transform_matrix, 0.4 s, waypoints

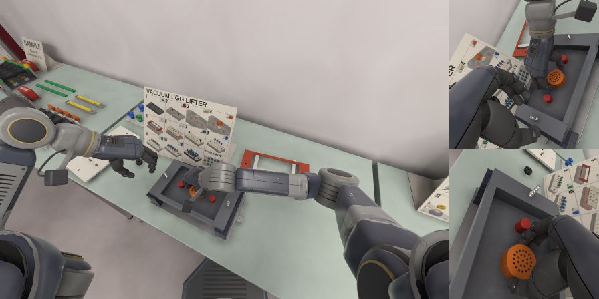R 371 104 88, -2 0 -100, 65 76 -1, 44, tips 15 18 124, 24 77 125, 6 77 125, -10 43 56, -22 42 51. L 357 240 253, 0 0 -100, -43 91 0, 38, tips 15 -20 125, 24 -73 125, 6 -74 125, -10 -40 66, -21 -39 60. Base. Head 0 52. Camera 107 2 674, 61 0 -79, 0 -100 0
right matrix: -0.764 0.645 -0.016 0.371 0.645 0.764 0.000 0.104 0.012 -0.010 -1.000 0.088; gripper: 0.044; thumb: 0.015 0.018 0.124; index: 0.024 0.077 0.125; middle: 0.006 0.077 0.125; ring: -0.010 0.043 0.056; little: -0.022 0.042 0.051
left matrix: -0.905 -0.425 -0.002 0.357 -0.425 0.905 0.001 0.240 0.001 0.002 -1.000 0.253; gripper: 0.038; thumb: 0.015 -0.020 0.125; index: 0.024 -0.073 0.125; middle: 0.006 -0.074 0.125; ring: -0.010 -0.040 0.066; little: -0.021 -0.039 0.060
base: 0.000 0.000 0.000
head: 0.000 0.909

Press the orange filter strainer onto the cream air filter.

right matrix: -0.763 0.646 -0.019 0.371 0.646 0.763 -0.006 0.103 0.011 -0.016 -1.000 0.088; gripper: 0.046; thumb: 0.015 0.017 0.124; index: 0.025 0.079 0.126; middle: 0.006 0.079 0.126; little: -0.021 0.042 0.051
left matrix: -0.905 -0.425 -0.002 0.357 -0.425 0.905 0.002 0.240 0.001 0.002 -1.000 0.254; gripper: 0.039; index: 0.024 -0.074 0.125; middle: 0.006 -0.073 0.125; ring: -0.010 -0.040 0.065; little: -0.022 -0.040 0.059
head: -0.001 0.907
